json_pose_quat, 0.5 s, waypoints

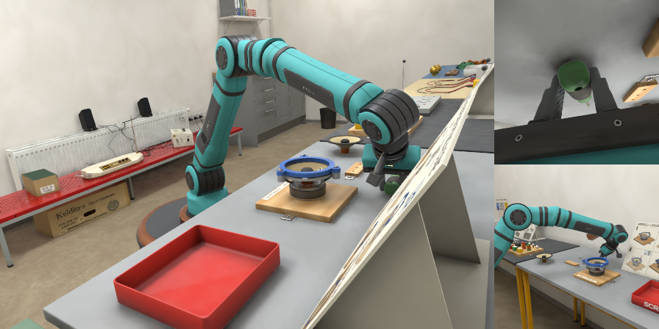R 898 62 21, -26 49 -83, -88 -47 0, 32. Camera 1368 -647 346, -80 53 -30, 57 82 -8
{"arm": {"position": [0.898, 0.062, 0.021], "rotation": [0.149, -0.819, 0.494, 0.250], "gripper": 0.032}}

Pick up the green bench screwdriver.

{"arm": {"position": [0.902, 0.054, 0.097], "rotation": [0.059, -0.851, 0.513, 0.096], "gripper": 0.000}}
